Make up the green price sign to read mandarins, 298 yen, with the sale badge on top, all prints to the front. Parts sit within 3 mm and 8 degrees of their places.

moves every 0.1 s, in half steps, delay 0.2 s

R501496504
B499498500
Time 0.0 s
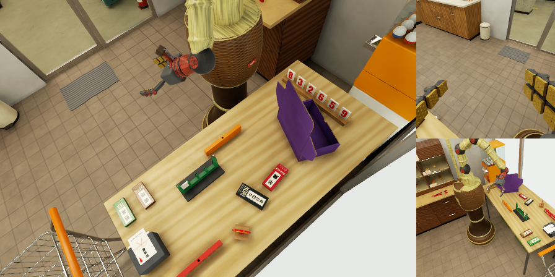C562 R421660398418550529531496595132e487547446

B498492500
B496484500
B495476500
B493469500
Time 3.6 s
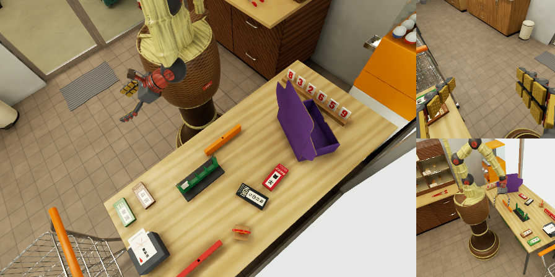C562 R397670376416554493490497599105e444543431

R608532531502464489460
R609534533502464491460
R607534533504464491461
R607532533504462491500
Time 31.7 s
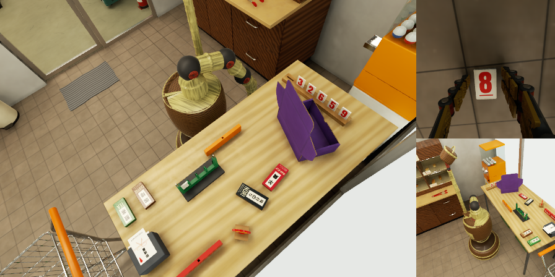C562 R534960521497600504417500444060e512789506

hold
R498498500
R498502500
R500504500
R500502498
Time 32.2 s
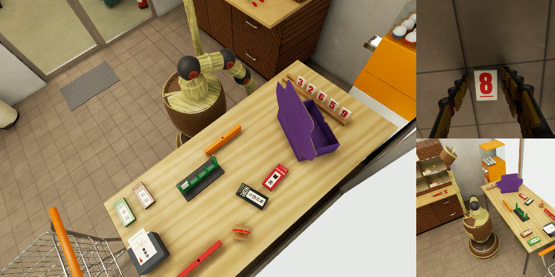C562 R534960521498600504417500444060e512790506

R502500500
R500500500
R500502500
R500502500
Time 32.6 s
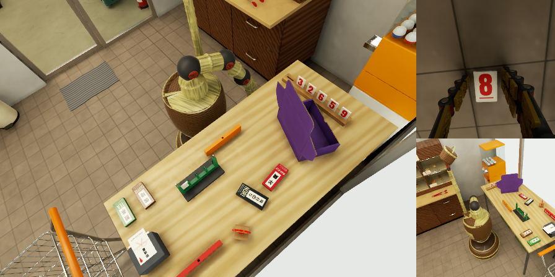C562 R534961521497600504417500444060e511791505

R498502500
R500496500
hold
hold
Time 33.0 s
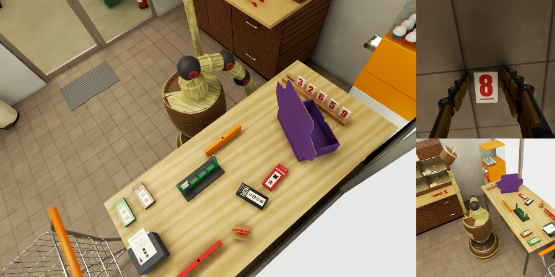C562 R535962521497600504417500444060e511792505

hold
hold
hold
hold
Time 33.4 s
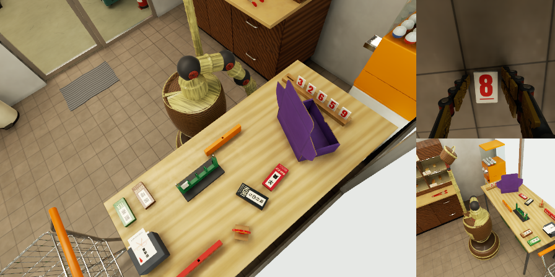C562 R535962521497600504417500444060e511792505

R498494500
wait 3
R500496500500500500475
hold
hold
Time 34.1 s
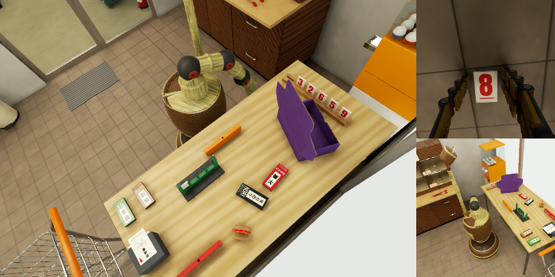C562 R534962521497600504417500444060e511792505

hold
hold
hold
hold
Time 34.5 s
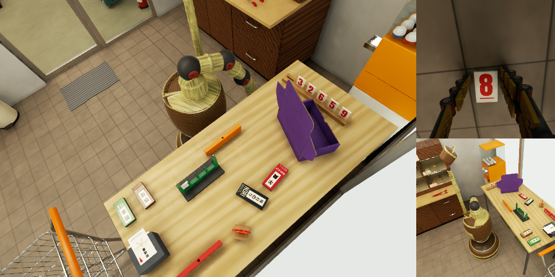C562 R534962521497600504417500444053e511792505

hold
hold
hold
hold
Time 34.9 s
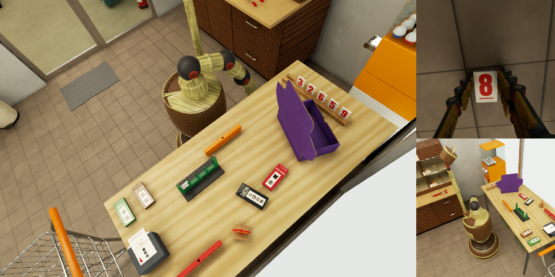C562 R534962521497600504417500444043e511792505

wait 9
R500492498
R500472498
R502448500500498500500
R508424500500494500500
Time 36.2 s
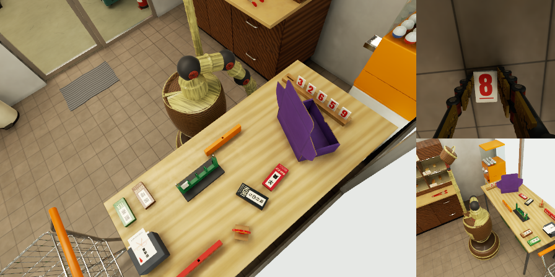C562 R534961521497600504417500444043e511792505

R510414498498490500500
R516406497498484500500
R522402497498480500500
R526394497498476500500
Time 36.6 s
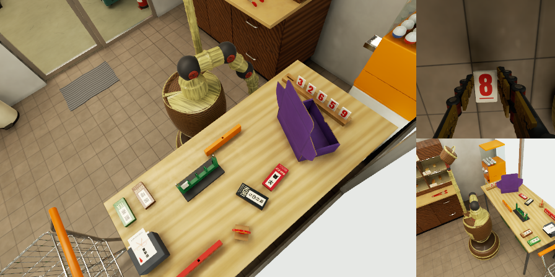C562 R536947521498600504420501440043e515778507

R527390494498474500500
R529386494498472500500
R527386494498470498500
R528384496495470497500
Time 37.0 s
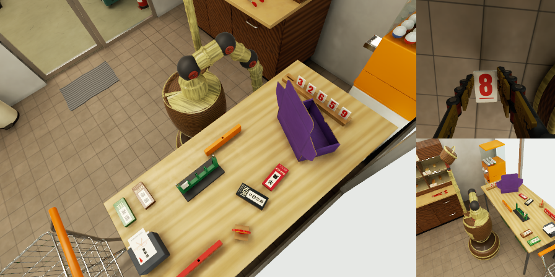C562 R541926520498600503431501427043e521757508

R526384497495470495500
R526382497495472495500
R522384497494472493500
R522382497494472493500
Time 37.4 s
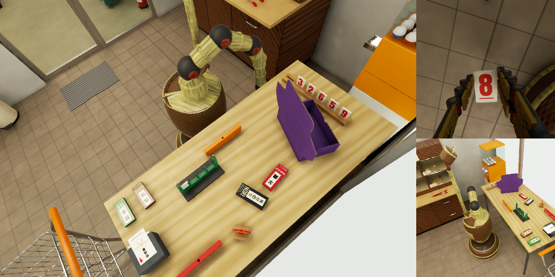C562 R547903519501600500448501415043e525734509

R520382498494470491500
R520382498494470489500
R518382498493472487500
R518380500495472487500
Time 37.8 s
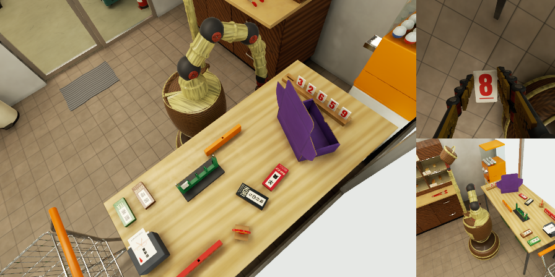C562 R551880519508600498466501406043e520713507

R516380501495472487500
R514382499495472487500
R514382499497472484500
R512380500498474482500
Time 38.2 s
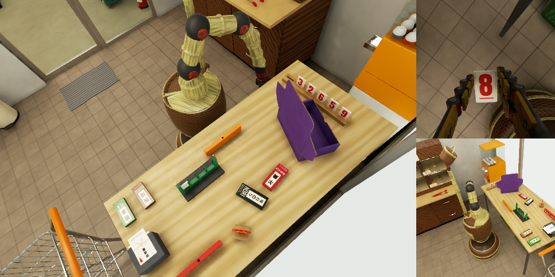C562 R554857519518598498485500401043e509694503

R513380501498474482500
R511380502500472482500
R511380502500472482500
R510380500500474482500
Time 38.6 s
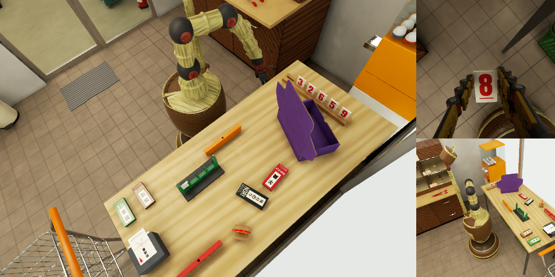C562 R557833519530595501504500400043e494677497

R511378502502474481500
R511380502505472483500
R511380502505472483500
R511380504505472483500
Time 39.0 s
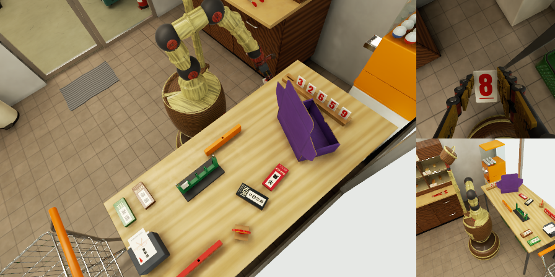C562 R559810519541591510523500403043e479662488

R511380502505474483500
R510380500507474482500
R510380498509474482500
R509382494510474481500
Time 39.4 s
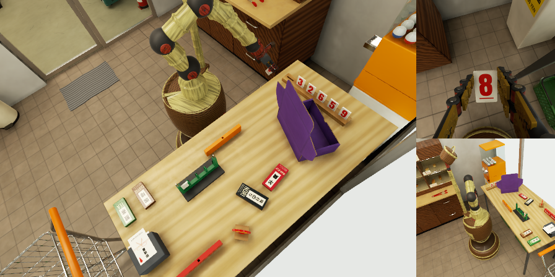C562 R561786520549584521541499409043e468647481

R510384488512476481500
R510388480514478479500
R510390471516478478500
R508394462517480476500
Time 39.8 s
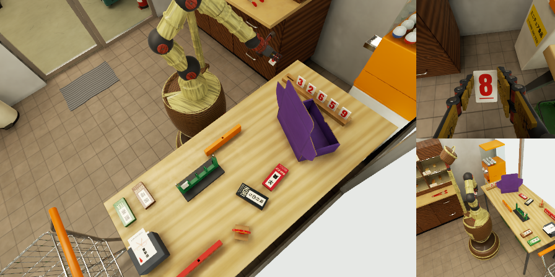C562 R563763518555575537556500417043e459635475

R508402451519484476500
R508416439521490473500
R508430431523494473500
R507446423523498473500
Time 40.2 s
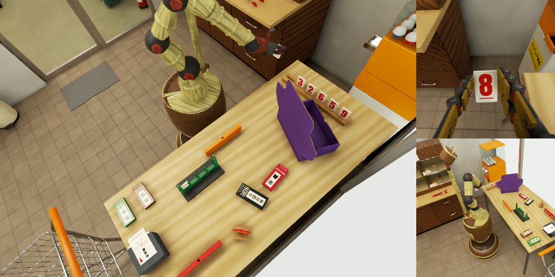C562 R565743510560560553566500425043e448630470

R505458417523502475500
R504470411523504475500
R504478409521506475500
R504484411521508475500
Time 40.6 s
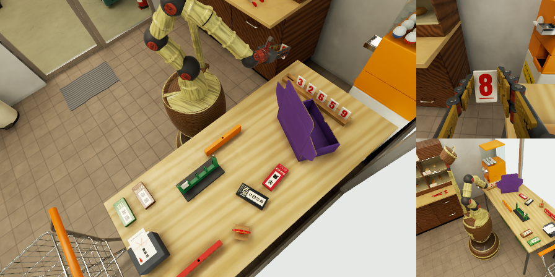C562 R566733495568539562567500426043e446633469

R505488413519508476500
R505498417518506478500
R507506423516506480500
R507518435513506485500
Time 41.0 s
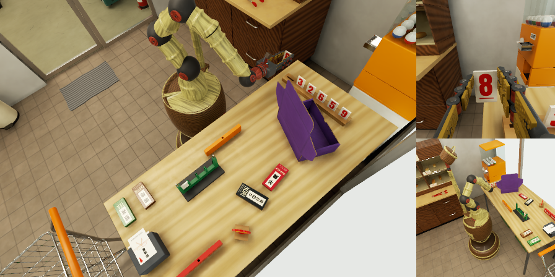C562 R567731477576518563564500423043e453638464

R505526446508504488500
R502528463505502493500
R503524477
R500514490
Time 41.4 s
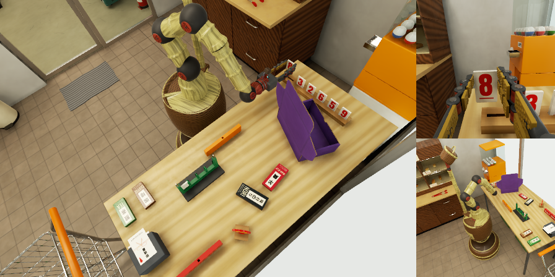C562 R569735465579506562562499421043e463645455

hold
hold
hold
hold
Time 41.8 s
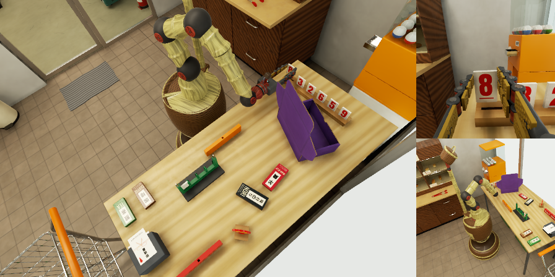C562 R569738463579505561561500421043e466648452

R500498498
R500500498
R501504496
R501506494502500500500
R502506491
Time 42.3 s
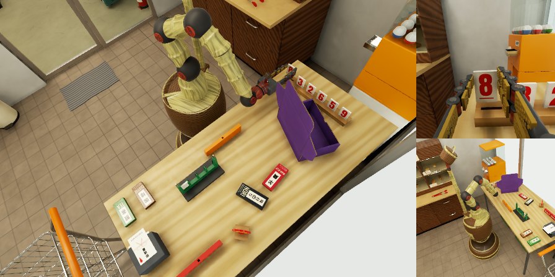C562 R570738463579505561561500421043e467648452

R502506491
R503506493502500498500
R501504494
R499502496
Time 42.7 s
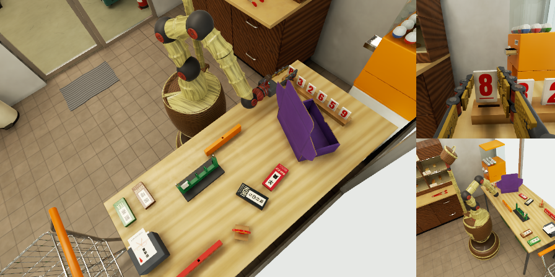C562 R571740461579504562562500421043e469650450

hold
R498500500
R498504500
R498506498
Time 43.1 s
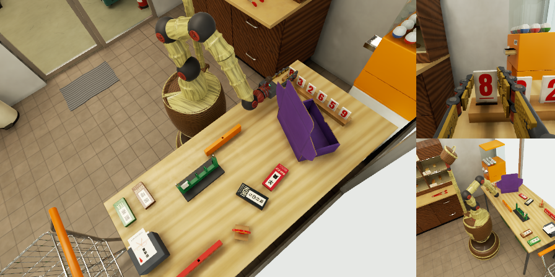C562 R571741460579503562562500421043e470651449

R498504498
R498506498
R498496498500500500500
R498496500
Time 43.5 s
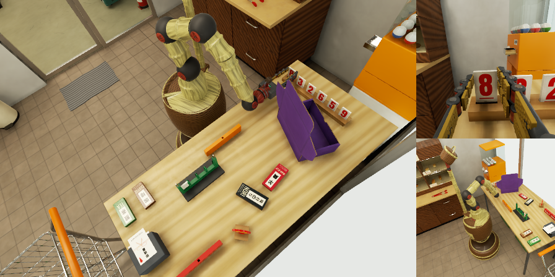C562 R571742460579503562562500421043e471652448

hold
hold
hold
hold
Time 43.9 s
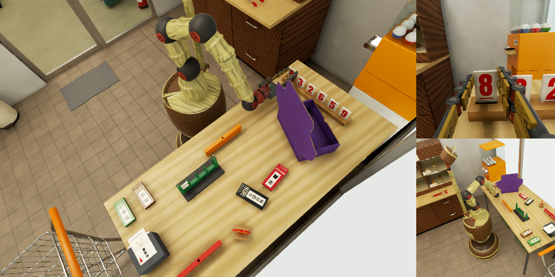C562 R571742460579503562562500421043e471652448

hold
R496494499498502502500
hold
R496494499
R496496499
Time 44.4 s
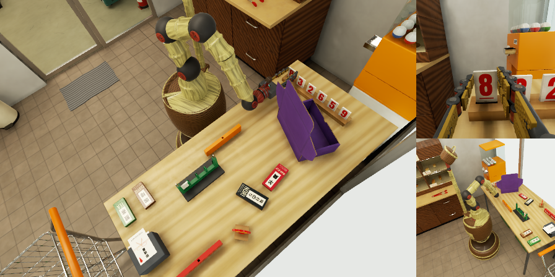C562 R571742460579504561561500421043e470652449

R498498498
R498502498
R498506498
R496506499
R496506499
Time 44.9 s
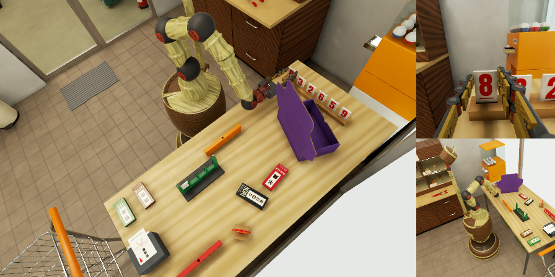C562 R571742460579504561561500421043e470651449

R498506500
R498506500
R498504500
R498502498
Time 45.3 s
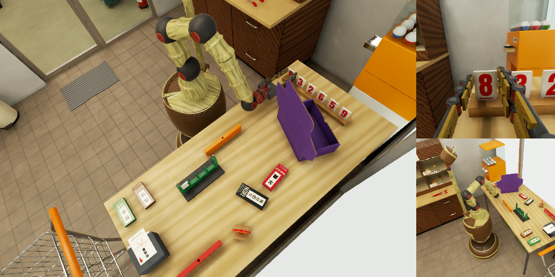C562 R571744460579504561561500421043e471652448

R498502498
R498504498
hold
R498498498500500500500
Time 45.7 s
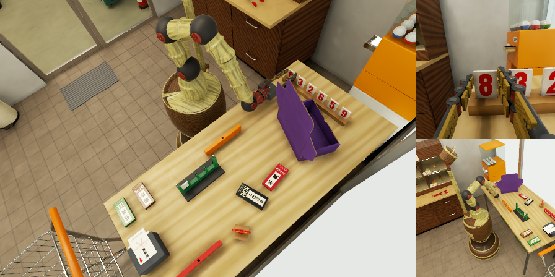C562 R571745460579504561561500421043e472653447

hold
hold
hold
hold
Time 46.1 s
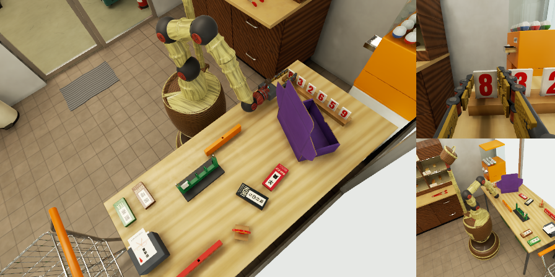C562 R571745460579503561561500421043e472654447

hold
R498498500498500502510
R498498500498500502509
hold
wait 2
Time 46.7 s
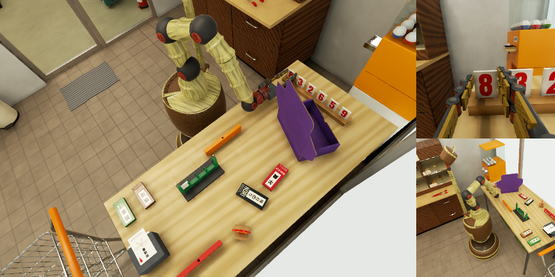C562 R571745460579504561561500421043e472653448

hold
hold
hold
hold
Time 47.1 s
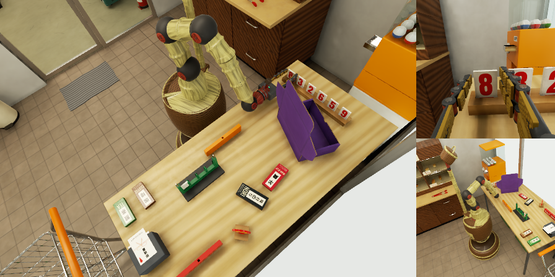C562 R571746460579504561561500421052e472653448

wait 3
R496496499
R488496492
R478494484
R469490480
R464482483
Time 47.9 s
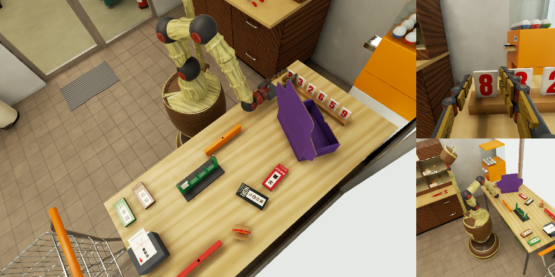C562 R570746460579504561561500421052e471653447

R466470493
R469458506
R478458511
R484466510
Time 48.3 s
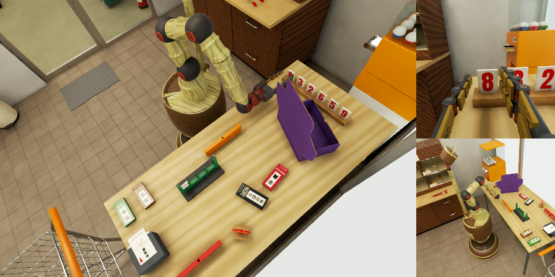C562 R564743457579504561561500421052e467650448

R491482504
hold
R498496500
hold
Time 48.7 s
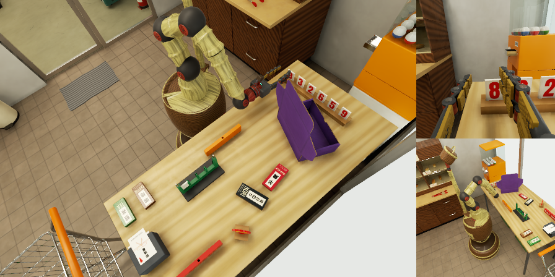C562 R560737459579505561561500421052e461646452

hold
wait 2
R498494498
R498488498e502490500
R498478498e502482498
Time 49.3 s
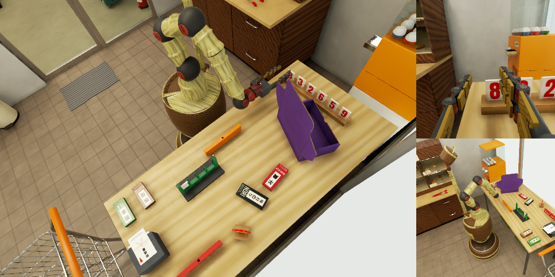C562 R560736459579504561561500421052e461646452

R498468500e504472497
R498462500e504464497
R498454500e502458500
R498448498e498454502
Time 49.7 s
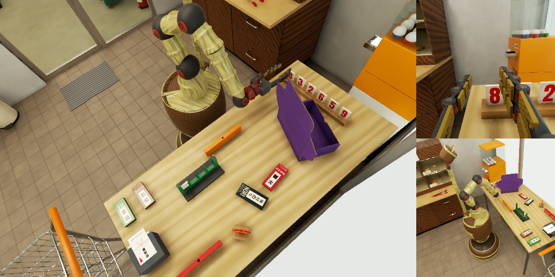C562 R560732459579504561561500421052e461643452

R498444498e495452503
R498448498e498454502
R498454500e502458500
R498456500e504460497
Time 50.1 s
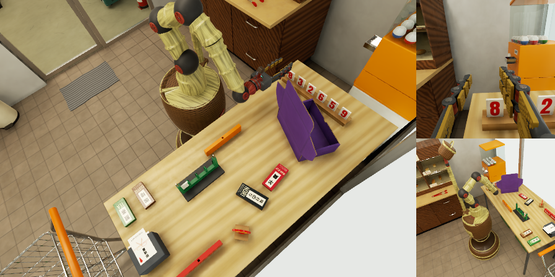C562 R561722459579504561561500421052e460634453

R498456500e504460497
R496456499e502458498
R496456499e504460497
R498456498e504460497
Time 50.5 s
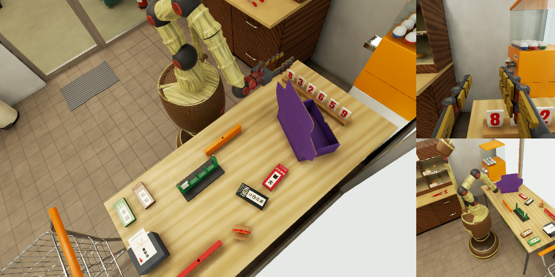C562 R561713459579504561561500421052e460625453

R498458500e504460497
R498458500e502460500
R496456501e500460500
R496458499e502462498
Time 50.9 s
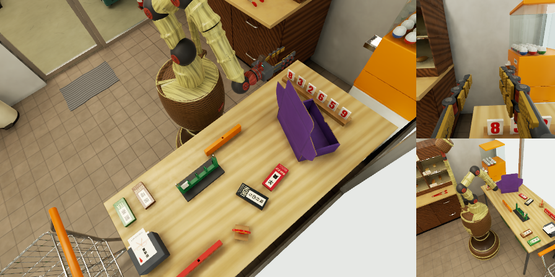C562 R561705459579505561561500421052e460617453

R498458498e504462497
R498462498e505464497
R498460500e502464500
R496462501e502466500
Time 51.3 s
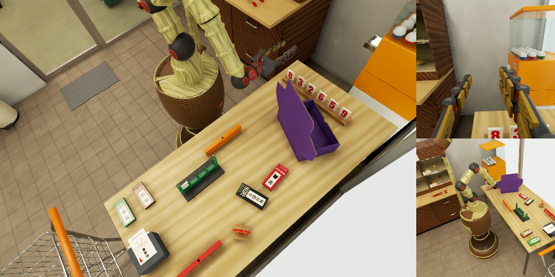C562 R561697459579504561561500421052e460609453

R496460499e502466500
R496464499e504466497
R498464498e505468497
R498462500e502466500
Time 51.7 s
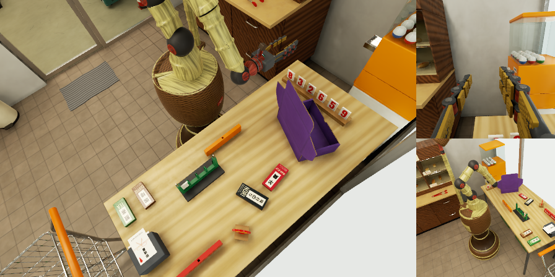C562 R560690459579504561561500421052e460602453

R498462500e502466500
R498464500e504468497
R498466498e505468495
R498464498e504468497
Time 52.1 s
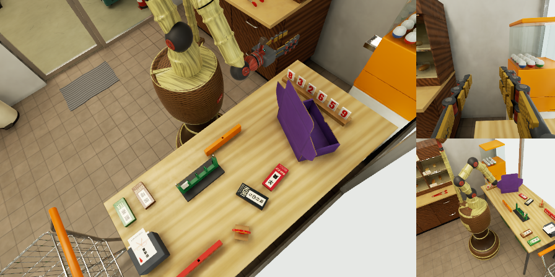C562 R561683459579505561561500421052e460595453

R496462499e502466498
R496462499e502466498
R496462499e502466498
R498464498e504468497
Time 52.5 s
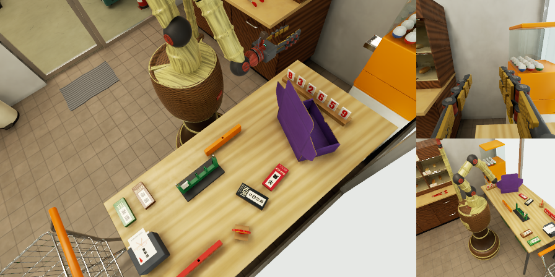C562 R561677459579504561561500421052e460588453

R498466500e504468497
R498466500e504468497
R496464501e502468498
R496464499e502468498
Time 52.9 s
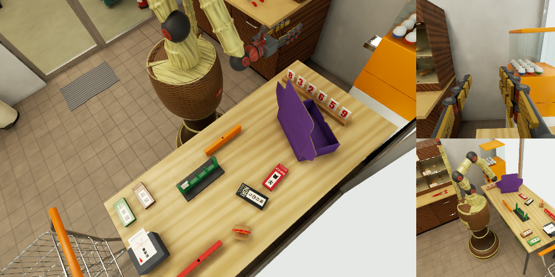C562 R561670459579505561561500421052e461581453

R496464499e502470498
R498468498e504472497
R498468498e502472498
R498472498e504474497
